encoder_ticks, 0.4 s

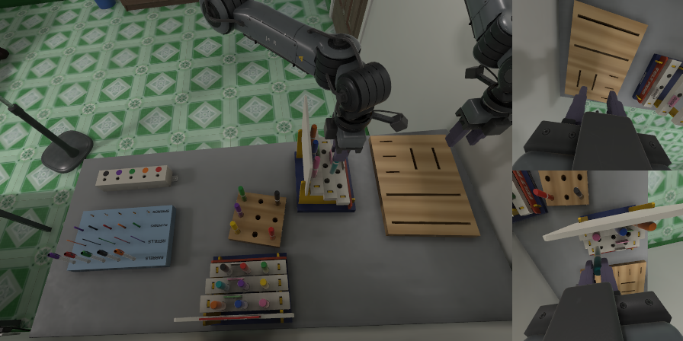R joints -7 11 -45 106 24 -94 116, 288 -55 279, 0 -2 -100, -100 6 0, 15. L joints -29 0 -1 114 10 -85 -10, 260 250 253, 0 0 -100, 0 -100 0, 39. Torso joints 754. Base. Camera 617 -210 838, -47 -7 -88, 3 99 -10
1965,2170,1531,3250,2316,980,3370,15,1721,2043,2033,3341,2166,1082,1939,39,754,0,0,2048

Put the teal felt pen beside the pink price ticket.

1880,2238,1443,3271,2358,1081,3426,0,1721,2043,2033,3341,2167,1082,1939,39,754,0,0,2048
